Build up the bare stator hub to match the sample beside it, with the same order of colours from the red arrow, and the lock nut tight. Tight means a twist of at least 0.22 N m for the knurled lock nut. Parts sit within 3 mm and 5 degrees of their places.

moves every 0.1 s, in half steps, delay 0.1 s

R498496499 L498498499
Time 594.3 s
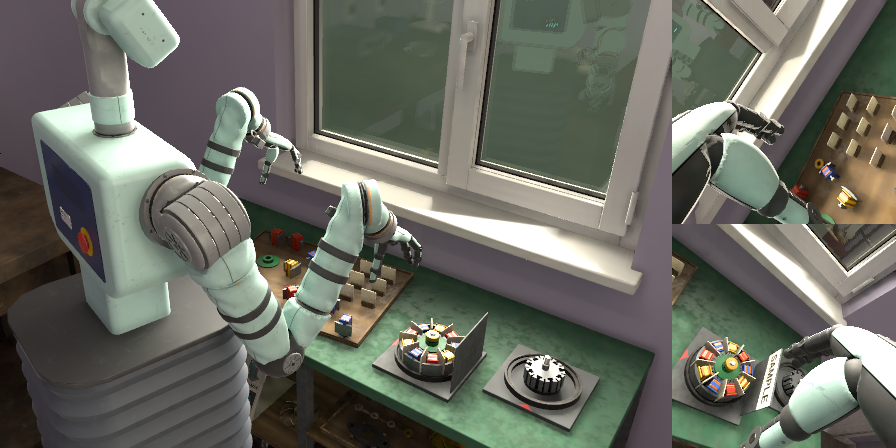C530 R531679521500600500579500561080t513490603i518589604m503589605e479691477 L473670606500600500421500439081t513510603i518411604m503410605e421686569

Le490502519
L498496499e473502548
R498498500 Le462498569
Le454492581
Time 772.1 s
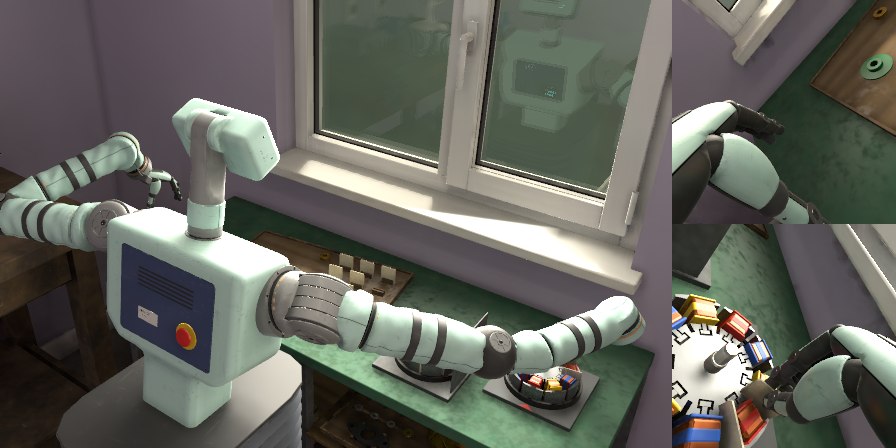C530 R629738531500600507480493598000t513533604i519543606m505544605e569692477 L395705636500600500442500419081t513510603i518411604m503410605e326679572

R498506499
hold
hold
Rt501514494i499493497m500493496
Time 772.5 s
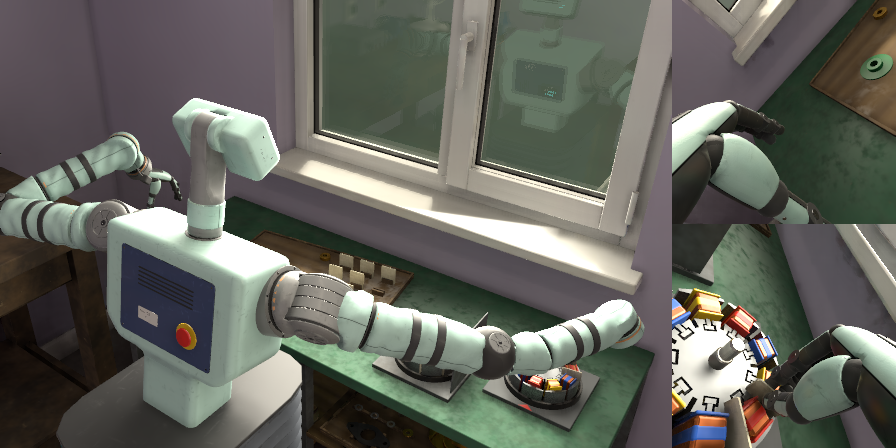C530 R629740531500600507480493598000t512533604i519543606m505544605e569693477 L395705636500600500442500419081t513510603i518411604m503410605e326679572

hold
Rt501511496i499495498m500495497
R496496499t500504499i499498499m499498499
R493496498t500499500i499501500m499501500
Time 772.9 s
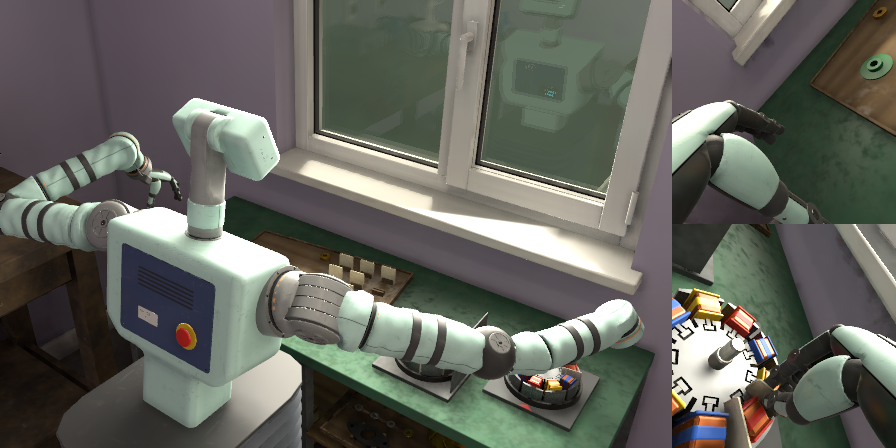C530 R629740531501600507480493598000t512533604i520543605m506544605e569693477 L395705636500600500442500419081t513510603i518411604m503410605e326679572

Rt500499500i500501500m500501500
Rt500499500i500502500m500502500
R498498499t500498500i500503500m500503500
Rt501496500i499504500m499504500
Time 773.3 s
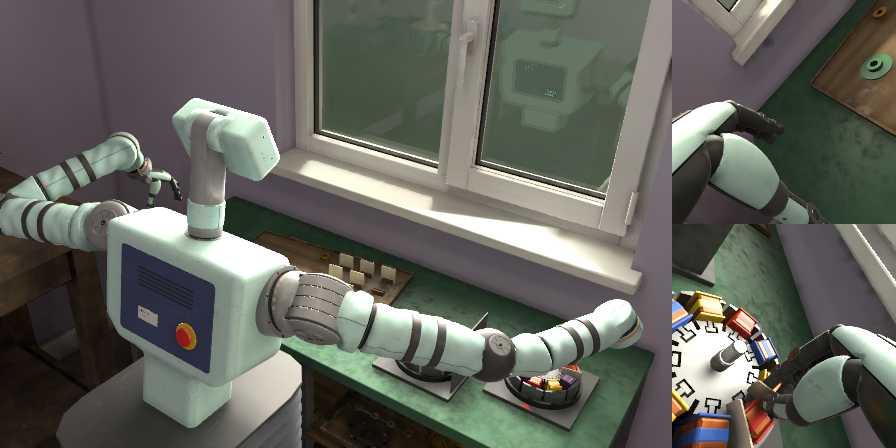C530 R628739530501600507480493598002t512531604i520545606m505546605e569693476 L395705636500600500442500419081t513510603i518411604m503410605e326679572

Ri499504500m500504500
R499494496
R499478496t500497500
R498460499t500499500i500502500
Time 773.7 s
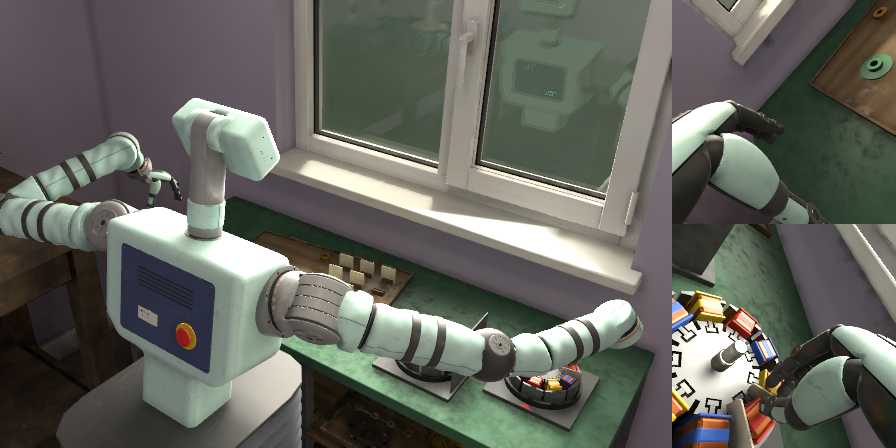C530 R628739530500600507480493598010t513527604i519549605m505550605e569692476 L395705636500600500442500419081t513510603i518411604m503410605e326679572

R496446501t500501500i501502500m500501500
R493444504500502500500t500499500i501504500m500504500
R478458518500504500500t500498500i501504500
R464472536500508500500t500497500
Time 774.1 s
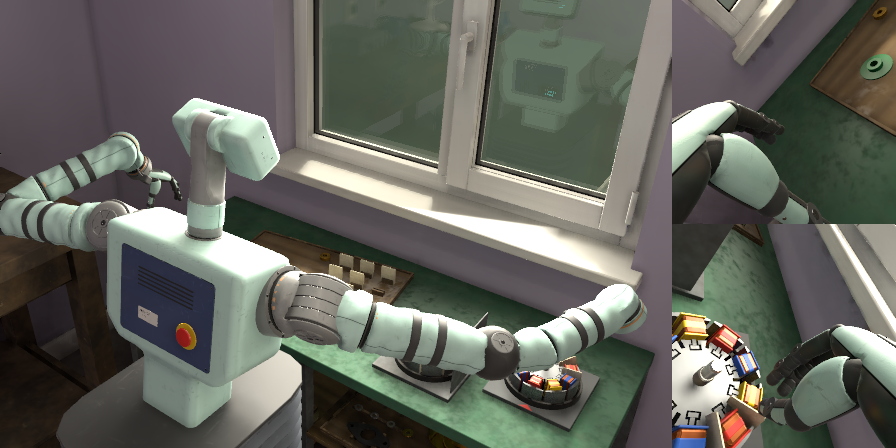C530 R627728531501600507481493598013t513526604i520552605m505552605e570689472 L395705636500600500442500419081t513510603i518411604m503410605e326679572

R447474552500512502500
R435466564500514502500
R432460566498514500500e503482489
R432456566498514500500
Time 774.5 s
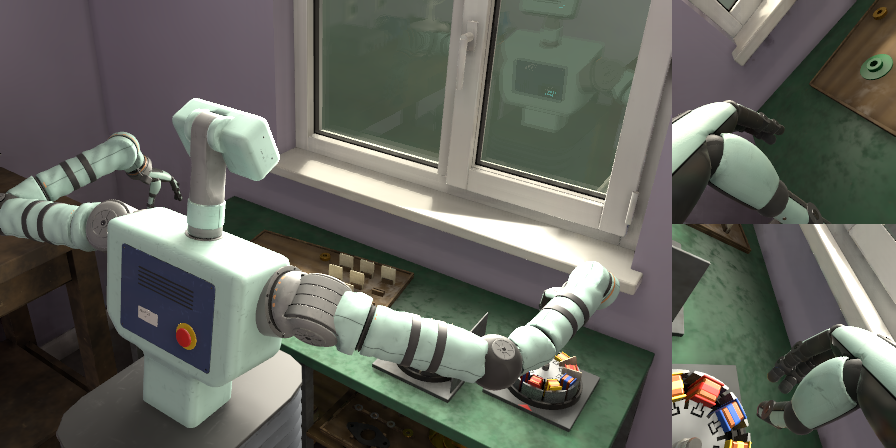C530 R617723542501600506488494599017t513524604i520554605m505554605e569689467 L395705636500600500442500419081t513510603i518411604m503410605e326679572

R433460568500514502500
R433468568502516501500
R431484571500516502500
R429500571500514502500
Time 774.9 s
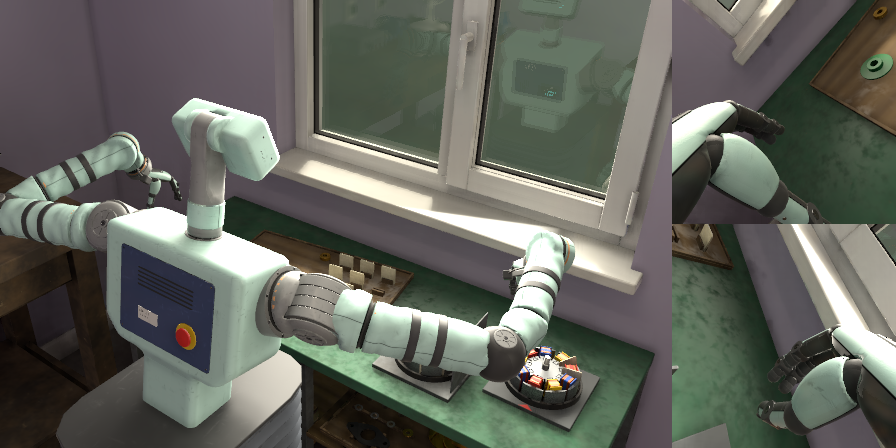C530 R601715559502600505502495600018t513524604i520554605m505554605e571685470 L395705636500600500442500419081t513510603i518411604m503410605e326679572

R431516569500514500500
R434526566500514500500
R436534565500514500500
R436536565500514500500
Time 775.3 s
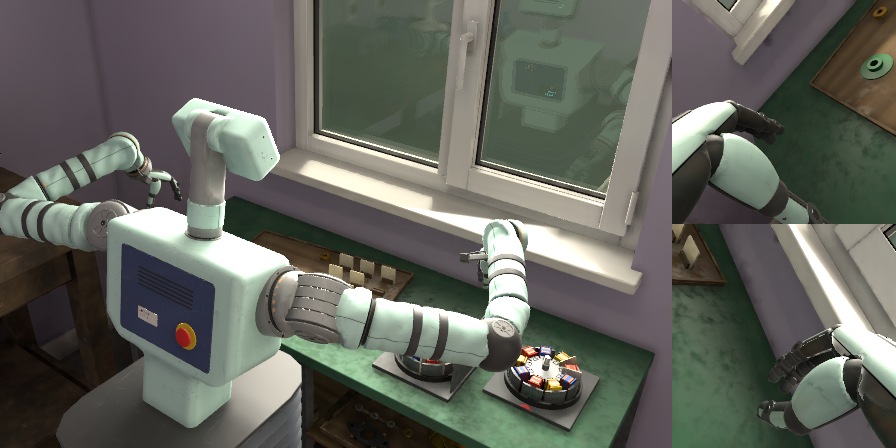C530 R586720574502600503513497599018t513524604i520554605m505554605e570689480 L395705637500600500442500419081t513510603i518411604m503410605e326679572

R432524566500516502500
R431510569500516502500
R431500569500516500500
R429498569498516500500
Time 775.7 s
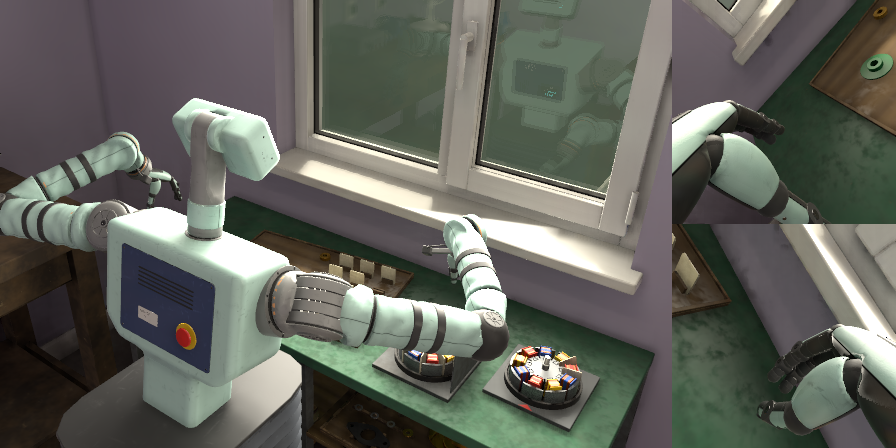C530 R571726590501600502524498597018t513524604i520554605m505554605e568693495 L395705637500600500442500419081t513510603i518411604m503410605e326679572

R429496571498514500500
R431496571500514500500
R431496569500516500500
R430498567500516500500
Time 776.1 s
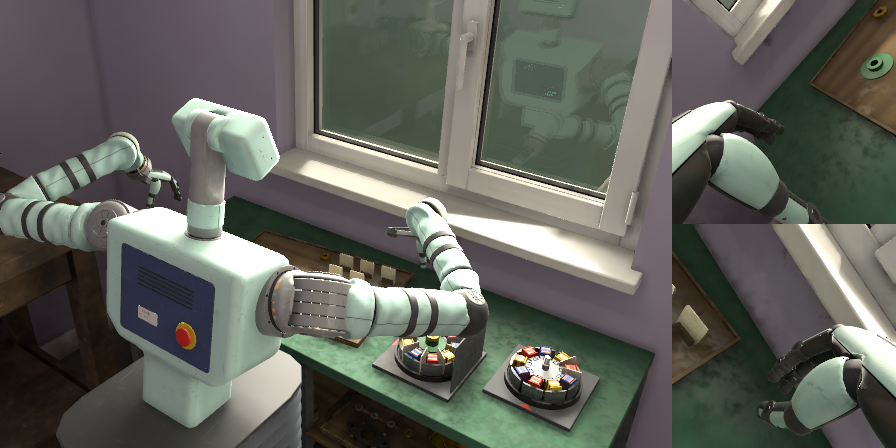C530 R556726606501600501536499593018t513524604i520554605m505554605e561694514 L395706637500600500442500419081t513510603i518411604m503410605e326679572

R437502561500514500500
R447506552500512502500
R459512541500510502500
R470520528502506500500
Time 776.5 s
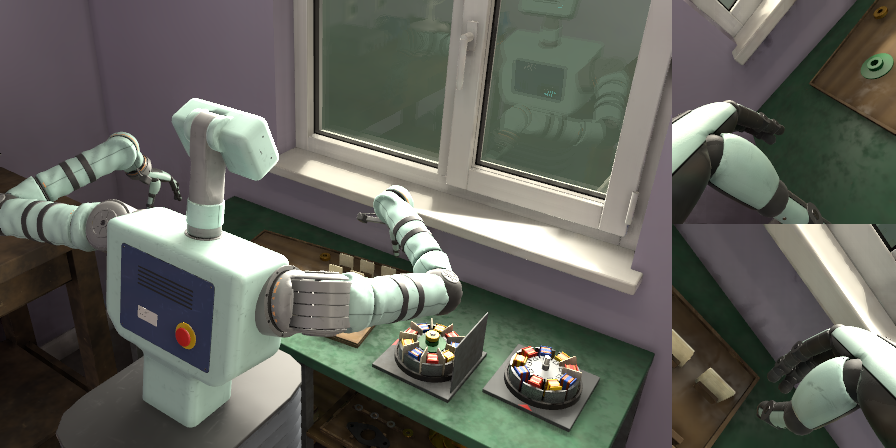C530 R542727619500600500545500589018t513524604i520554605m505554605e551694528 L395706637500600500442500419081t513510603i518411604m503410605e326679572

R483526515502504500500
R491528506
R496516501
hold
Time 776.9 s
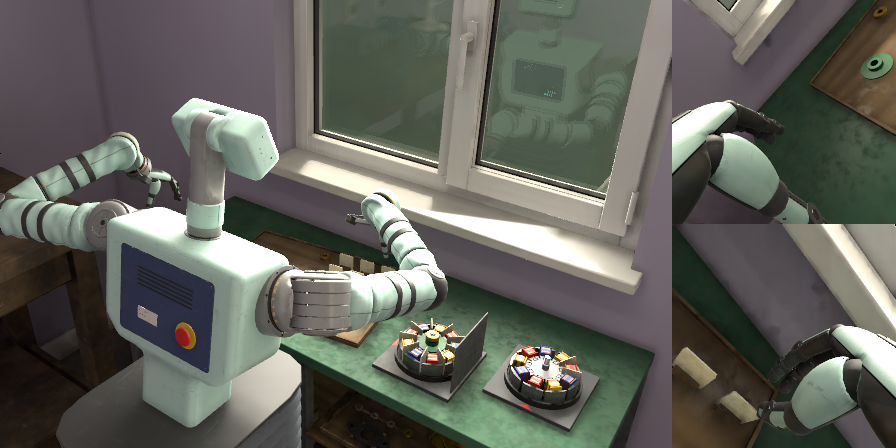C530 R539733623500600500547500588018t513524604i520554605m505554605e548697530 L395706637500600500442500419081t513510603i518411604m503410605e326679572

R501498496
hold
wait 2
R503496497
R503496495
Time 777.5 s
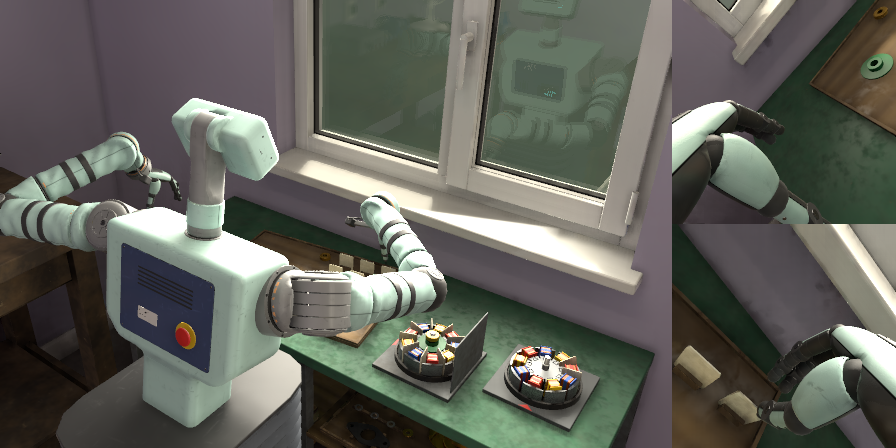C530 R539733623500600500547500588018t513524604i520554605m505554605e548697530 L395706637500600500442500419081t513510603i518411604m503410605e326679572

hold
R501498496
hold
hold
R500516500
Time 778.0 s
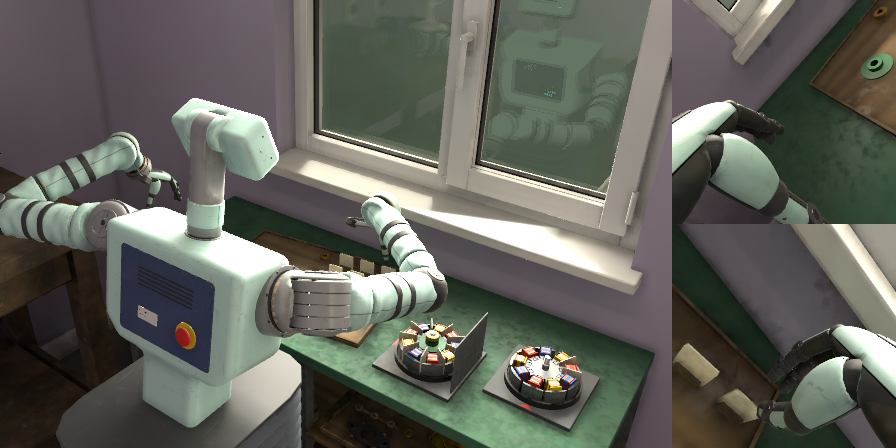C530 R539733622500600500547500588018t513524604i520554605m505554605e549697530 L395706637500600500442500419081t513510603i518411604m503410605e326679572

R502534500
R501536498
R501530498t500503500i500497500m500498500
R501522498i500498500m500499500
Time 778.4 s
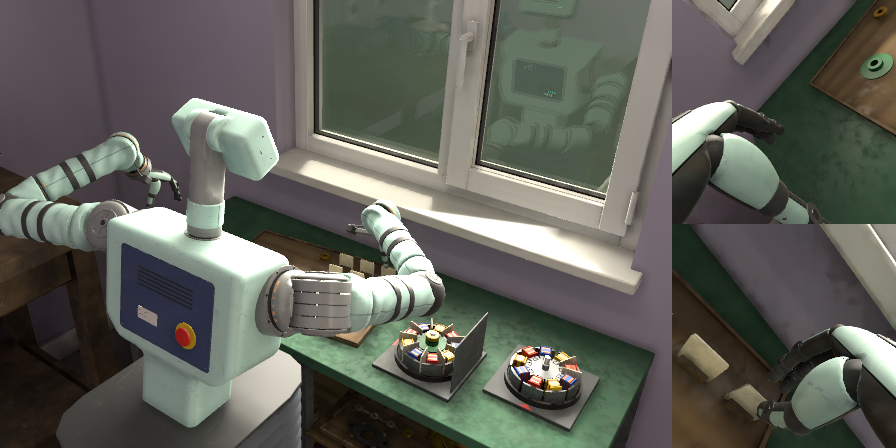C530 R540740623500600500547500588017t513524604i520554605m505554605e547700529 L395706637500600500442500419081t513510603i518411604m503410605e326679572

R499512496t501508498i499496499m500497499
Rt500504500i500495500m500496500
R500498498i500495500
Rt499501501i500496500m500497501
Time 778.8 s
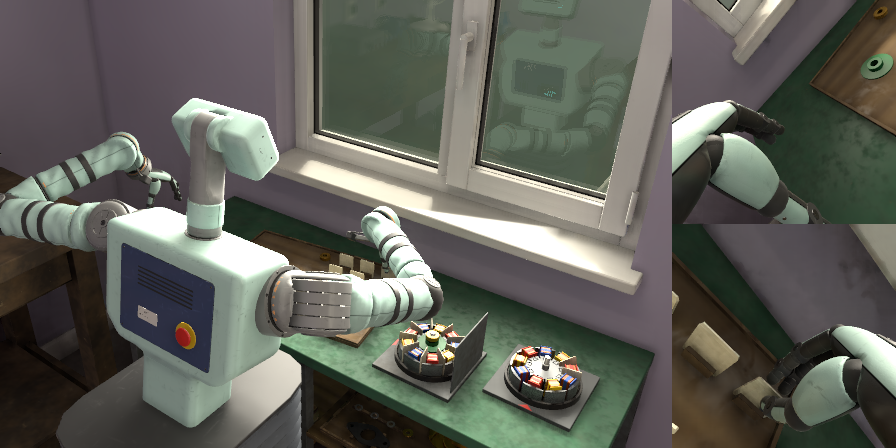C530 R540743623500600500547500588008t513530604i520550605m505551605e547701529 L395706637500600500442500419081t513510603i518411604m503410605e326679572

Rt500503501i500494500m500496501
Rt500504500i500495500m500495500
Rt500505500i500495500m500495500
Rt500502499i500498499m500499499
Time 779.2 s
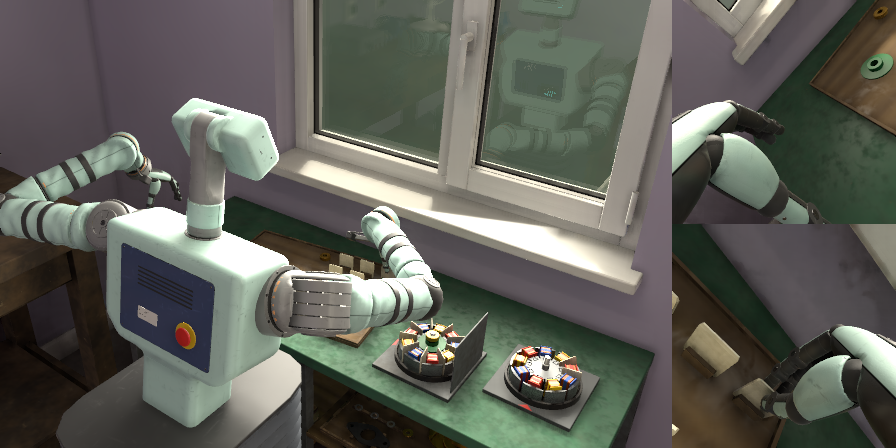C530 R540743623500600500547500588001t513532605i520545606m505546606e547701529 L395706637500600500442500419081t513510603i518411604m503410605e326679572

Rt501508497i499496498m500498498
R499496496t501513495i498493497m500495497
R499482496t502517494i498493497m500494497
R501464496t502516494i498494497m500495498
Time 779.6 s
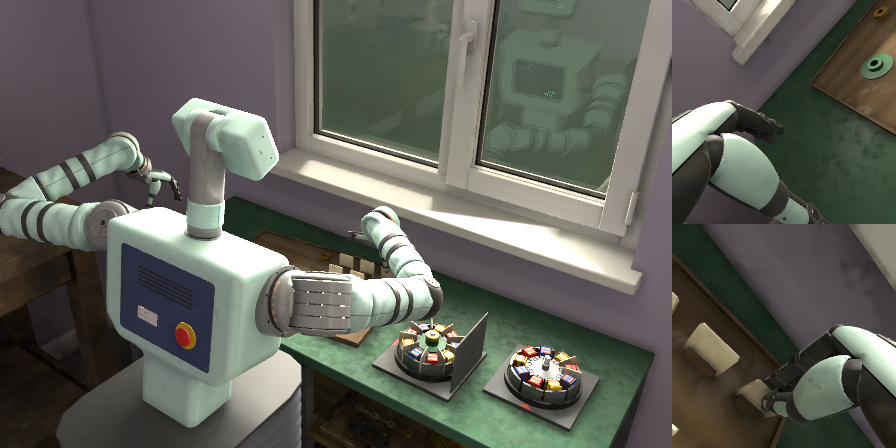C530 R540743623500600500548500588000t513532605i520543606m505544604e547701529 L395706637500600500442500419081t513510603i518411604m503410605e326679572

R501444498t502517493i498493497
R501428496t502517494i498494497m499495498
R511422487500506500500m499494497
R525426475500514500500
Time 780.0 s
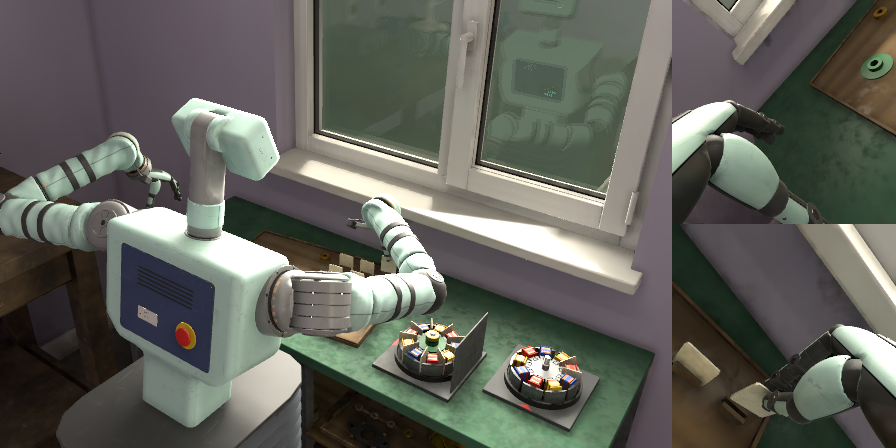C530 R540730622500600500548500588000t512532605i520541605m505544605e549695530 L395706637500600500442500419081t513510603i518411604m503410605e326679572

R537444460500522500500
R550464446498528500500
R559482438498534500500
R564492435500538500500
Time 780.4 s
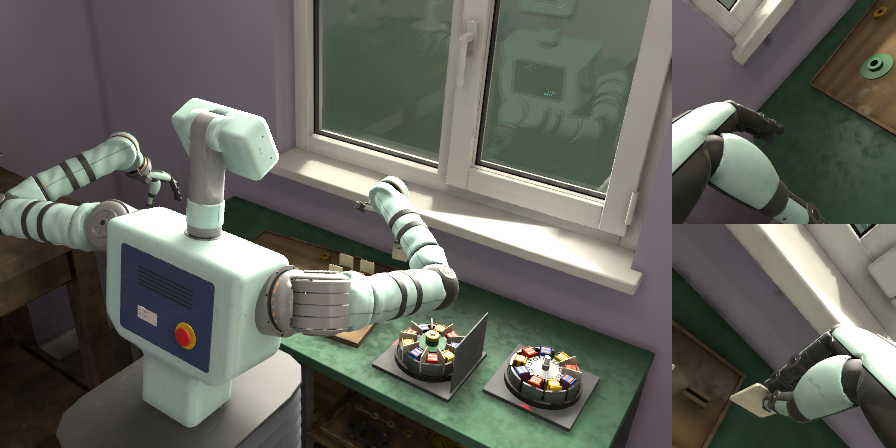C530 R549720613500600500563500578000t511532605i519541605m505544605e556693523 L395706637500600500442500419081t513510603i518411604m503410605e326679572

R566498434500538500500
R566498434498538500500e527492458
R564498433498538500500
R566498432500540498500t505517493i499496498m499493496
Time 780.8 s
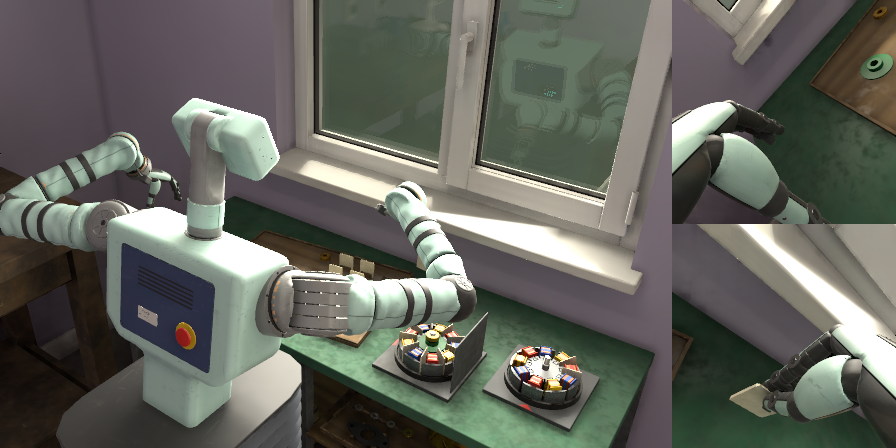C530 R563719599500600500582500557000t511532605i519541605m505544605e562692513 L395706637500600500442500419081t513510603i518411604m503410605e326679572

R567500432498540499500
R566496432498538500500
R562482435500536500500
R561466437500536500500
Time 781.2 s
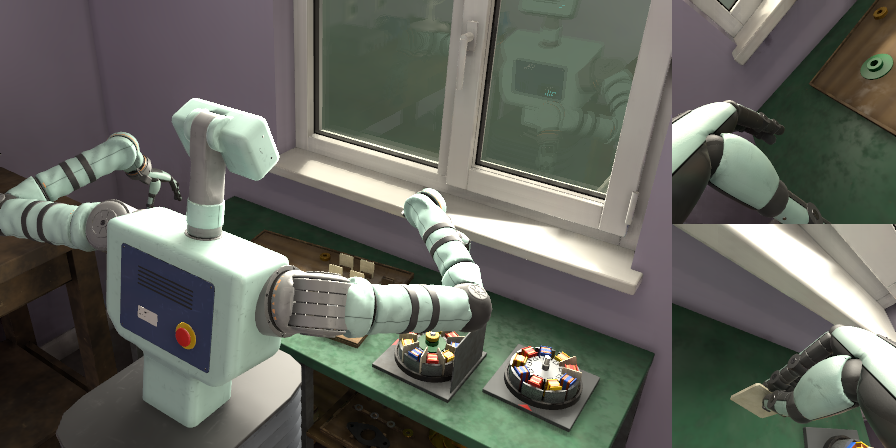C530 R577719585500600500595500531000t512532605i519541605m505544605e567689503 L395706637500600500442500419081t513510603i518411604m503410605e326679572

R559460440498536500500
R557462440498534500500
R559466438500534500500
R562472435500536500500
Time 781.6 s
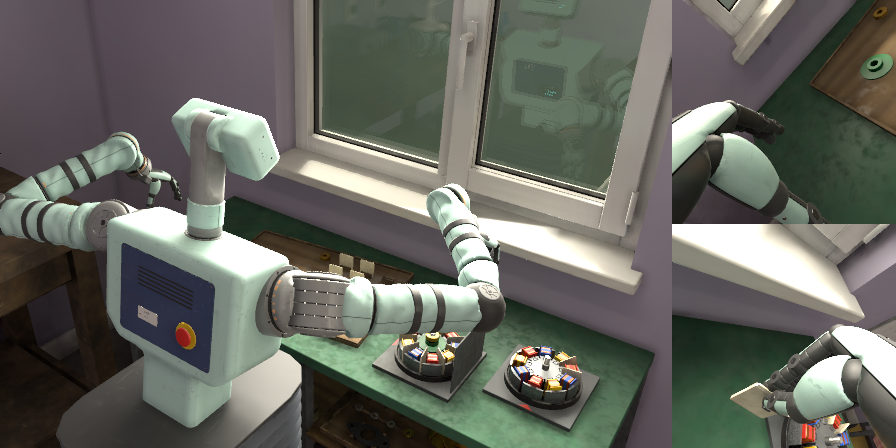C530 R590711572500600500600500505000t512532605i519541605m505544604e570683496 L395706637500600500442500419081t513510603i518411604m503410605e326679572

R564482435498538499500
R564492435498538499500
R562506435500536500500
R561520437500536500500
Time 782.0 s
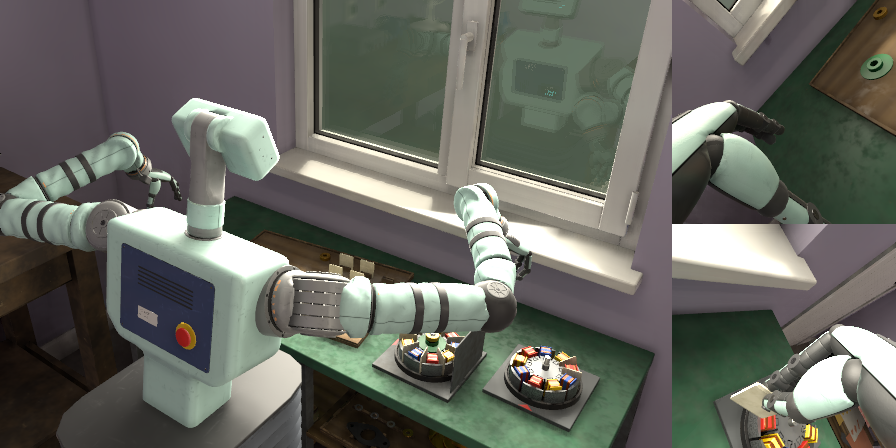C530 R604709558500600500597500477000t512532605i519541605m505544604e572678489 L395705636500600500442500419081t513510603i518411604m503410605e326679572

R559528438500536498500
R557530440500534498500
R552530444500530500500
R546530452500526500500
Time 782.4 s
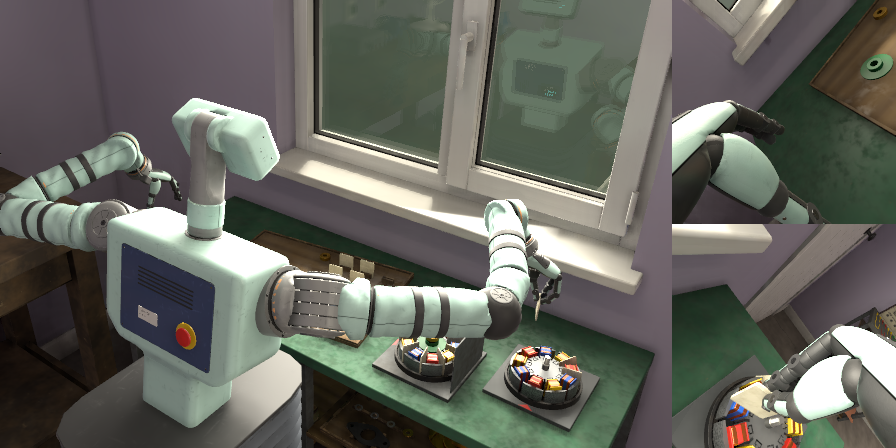C530 R618715545500600500588500452000t512532605i519541605m505544604e572679485 L395705636500600500442500419081t513510603i518411604m503410605e326679572

R534538463500520498500
R522544474500514498500
R511542487500508498500
R501538496
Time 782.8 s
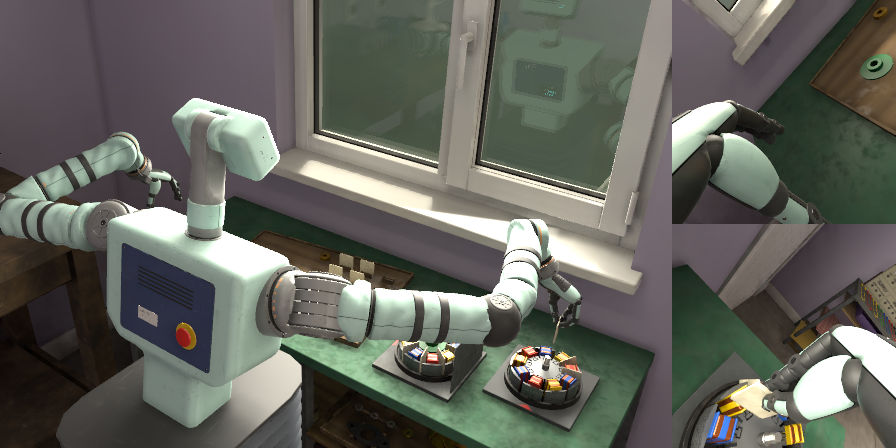C530 R625725538500600500580500440000t512532605i519541605m505544604e571683485 L395705636500600500442500419081t513510603i518411604m503410605e326679572

R498520499
R498504499
hold
hold
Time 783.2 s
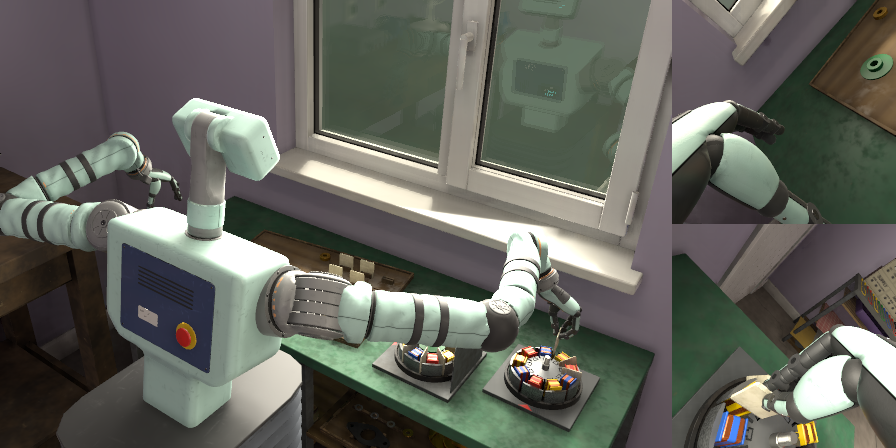C530 R625729538500600500580499440000t512532605i520542605m505544604e571684485 L395705636500600500442500419081t513510603i518411604m503410605e326679572

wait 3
R498498500
hold
R498496499
hold
hold
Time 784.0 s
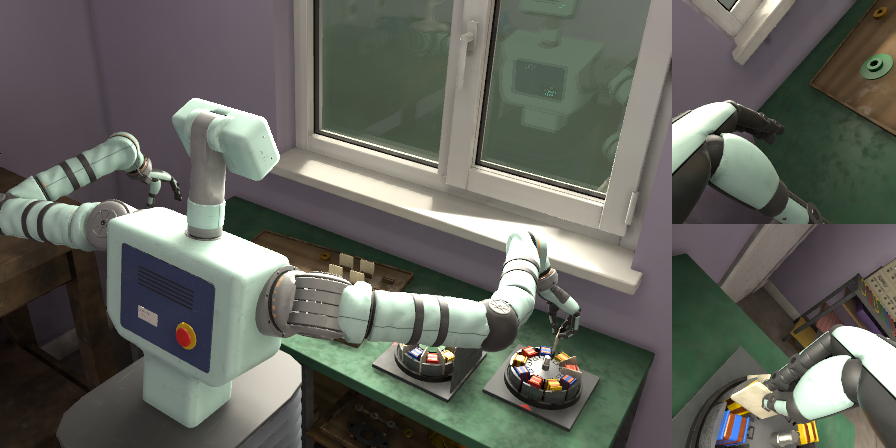C530 R624729538500600500580499440000t512532605i520542605m505544604e571684485 L395705636500600500442500419081t513510603i518411604m503410605e326679572

R499498496502506500500
R500500494501518498500
R501502496501520498500
R500504498
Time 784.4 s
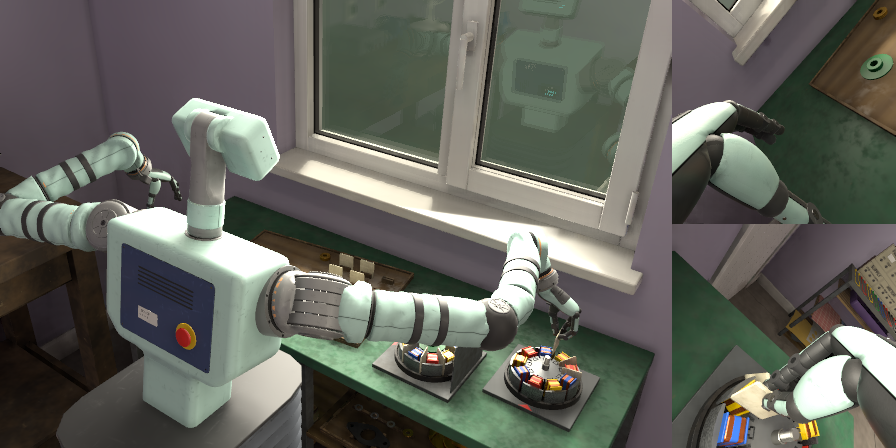C530 R625730538502600501574499432000t512532605i520542605m505544604e571685487 L395705636500600500442500419081t513510603i518411604m503410605e326679572

R498504499
R499504496
R500504498
R498504499
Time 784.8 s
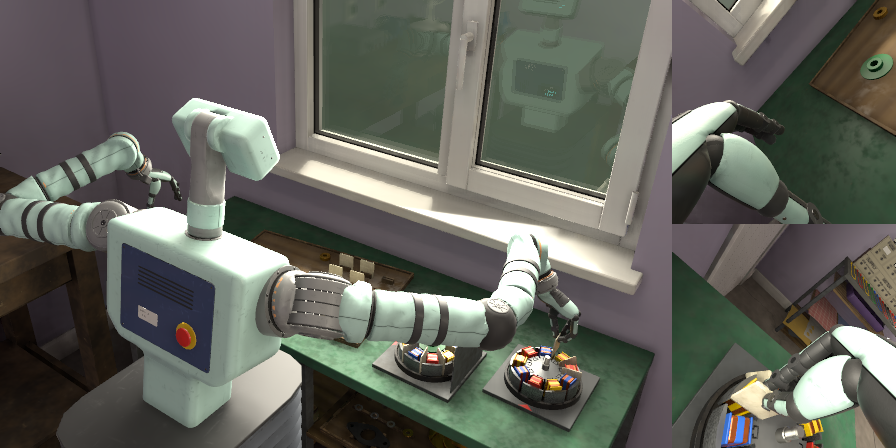C530 R625731538502600501573499432000t512532605i520542605m505544604e571685487 L395705636500600500442500419081t513510603i518411604m503410605e326679572

R498504499
R500504498
R500504498
R500504498
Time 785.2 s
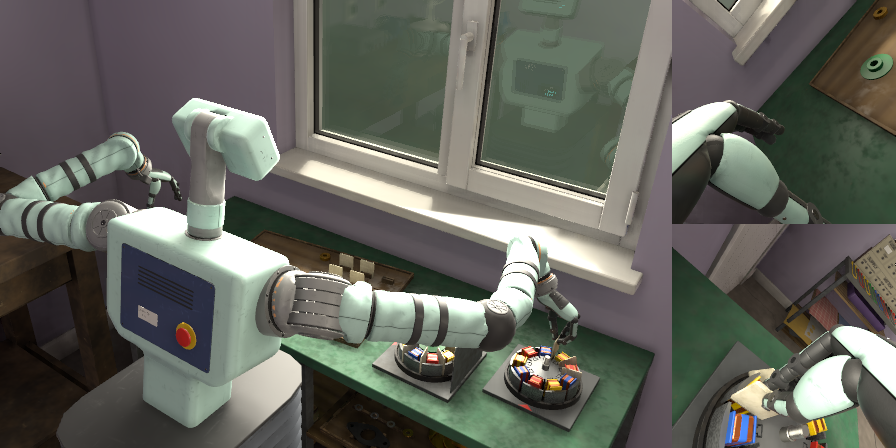C530 R625733538502600501573499432000t512533605i520542606m505544604e571686487 L395705636500600500442500419081t513510603i518411604m503410605e326679572

R500504498
R498504499
R500498498
hold
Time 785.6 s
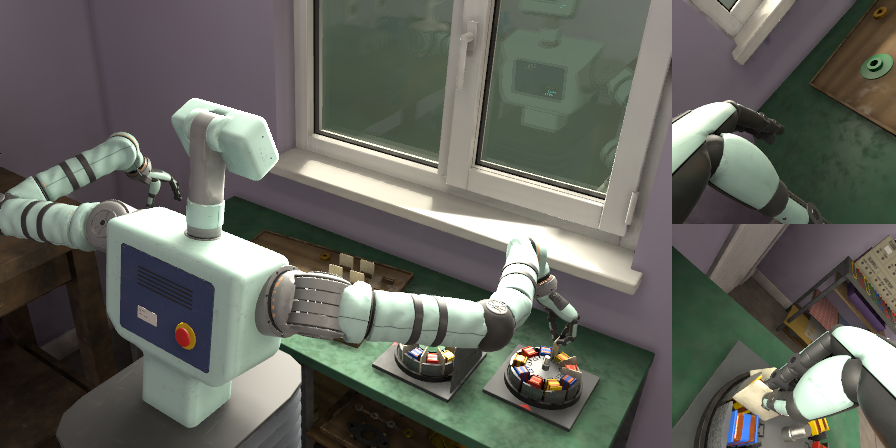C530 R625733538502600501573499432000t513533604i520543606m504544604e571686488 L395706636500600500442500419081t513510603i518411604m503410605e326679572

hold
hold
hold
hold
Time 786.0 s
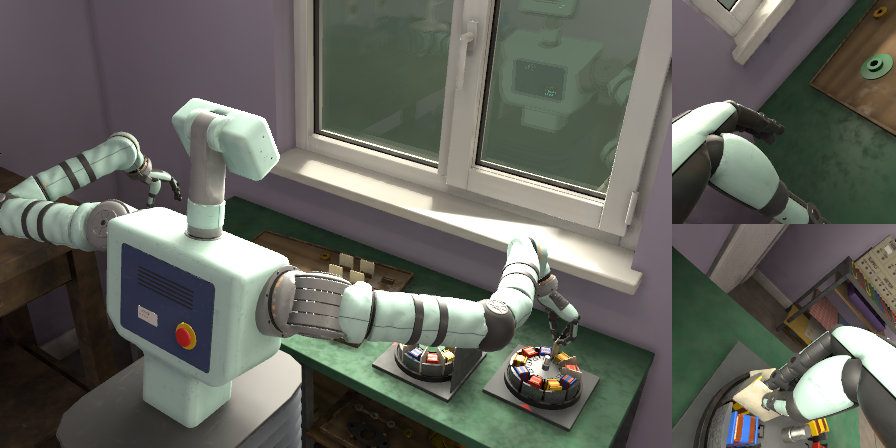C530 R625733538502600501573499432000t513533604i520543606m504544604e571686488 L395705636500600500442500419081t513510603i518411604m503410605e326679572

hold
R499498496
R497496497
R498494499
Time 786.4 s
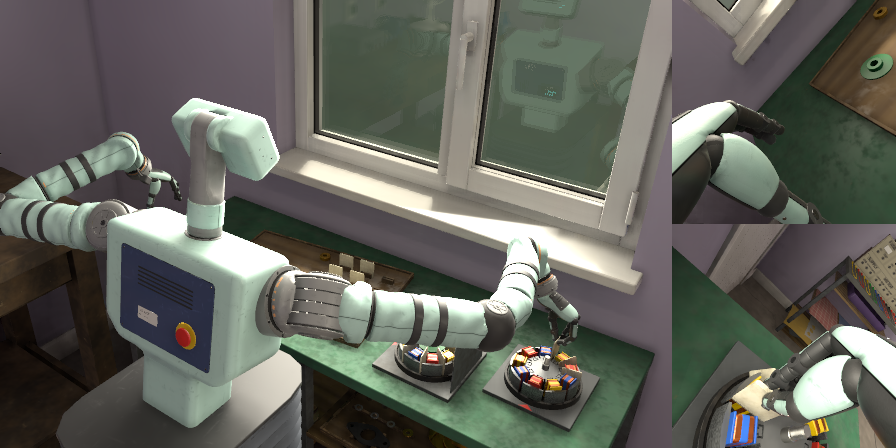C530 R625733538502600501573499432000t513533604i520543606m504544604e571686488 L395705637500600500442500419081t513510603i518411604m503410605e326679572

R499494496500498498500
R501496496500496498500
R500500498
R500502498
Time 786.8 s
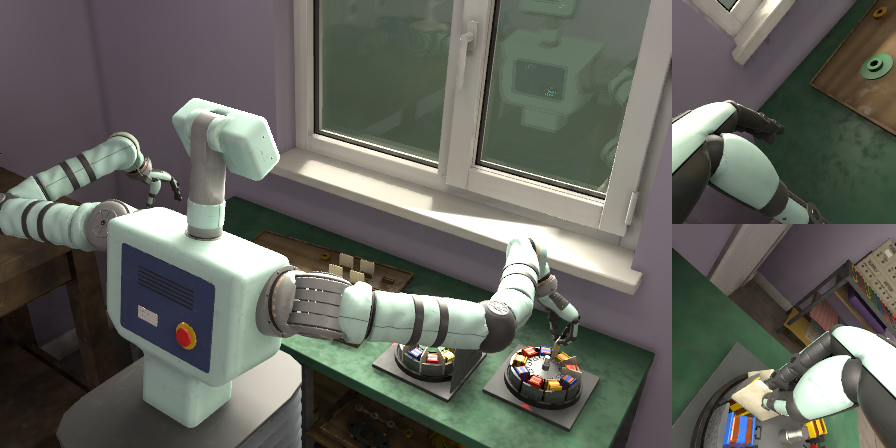C530 R625733538502600500574499433000t513533604i520543606m504544604e571686487 L395705636500600500442500419081t513510603i518411604m503410605e326679572

R500502498
R500502498
R498502499
R498504499
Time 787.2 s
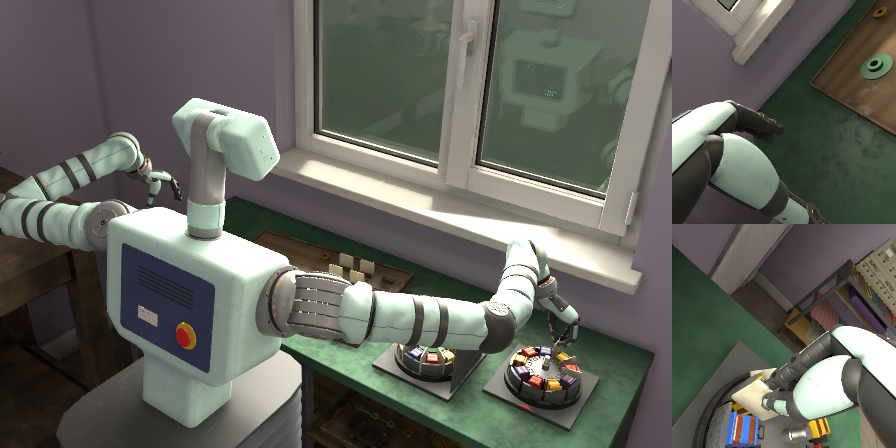C530 R625734538502600500574499433000t513533604i520543606m504544604e571687487 L395705636500600500442500419081t513510603i518411604m503410605e326679572

R500506498
R500508498
R498508499
R497506497
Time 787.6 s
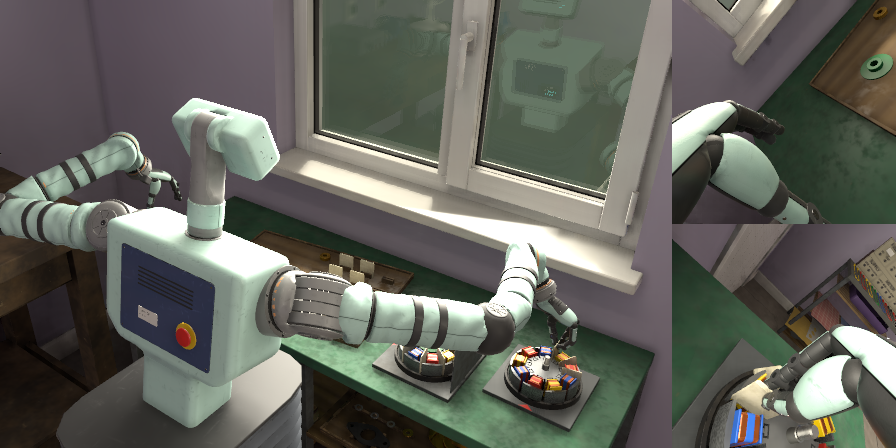C530 R625736538502600501574499433000t513533604i520543606m504544604e570688487 L395705636500600500442500419081t513510603i518411604m503410605e326679572

R499506496
R499506496
R500508498
R500508498
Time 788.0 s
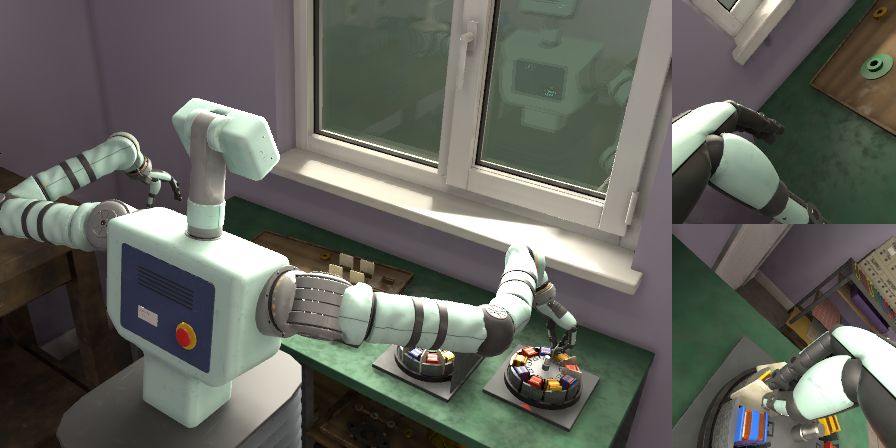C530 R625738538502600500574498433000t513533604i520543606m504544604e570689487 L395705636500600500442500419081t513510603i518411604m503410605e326679572

R497508497
R497506497
Rt502516493m500494497
R500498498
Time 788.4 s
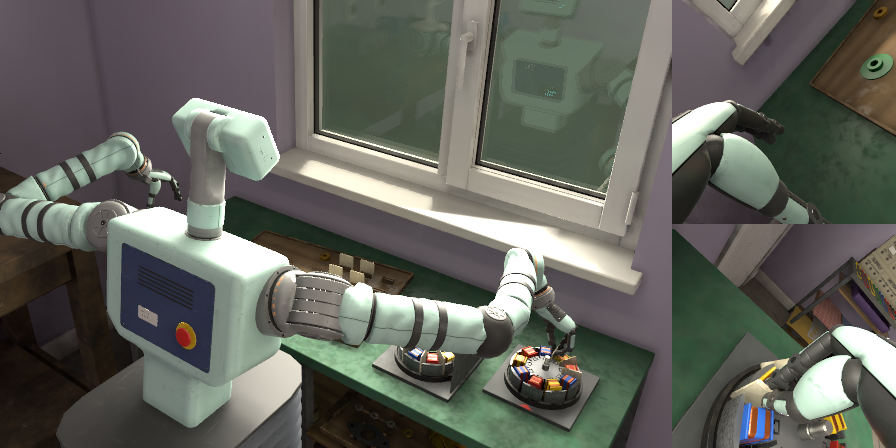C530 R625740537502600501574499433000t513533604i520542606m505544604e570689487 L395705637500600500442500419081t513510603i518411604m503410605e326679572

hold
Rt502516494i499496498
Rt501508498i499497499m500497499
Rt500499500i500501500m499500500
Rm500501500
